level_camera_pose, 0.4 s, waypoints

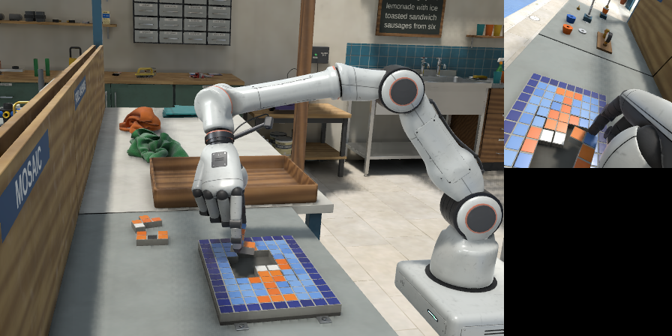R -10 454 1111, 19 98 8, -6 9 -99, 66, tips 21 8 177, 21 126 178, 9 64 89, -14 60 80, -31 59 72. Base. Camera 549, 1 27 96, 100 -4 0
R497614528519598508494509401066t500500500i500500500m500500500r500500500l500500500 B500500500

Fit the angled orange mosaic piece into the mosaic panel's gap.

R496618518515598513519510402051t502533498i502468498r500500499l501500500
